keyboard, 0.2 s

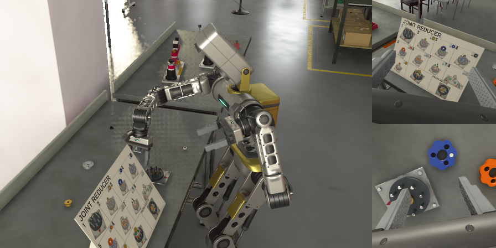R -193 1045 1472, -7 98 -17, -91 0 41, 72. L 74 741 1171, -93 29 -21, -19 10 98, 110. Base. Camera 1951, 1 50 86, 100 -2 0

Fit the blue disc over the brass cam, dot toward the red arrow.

R> a15 f4 s10 i4 e6 l2
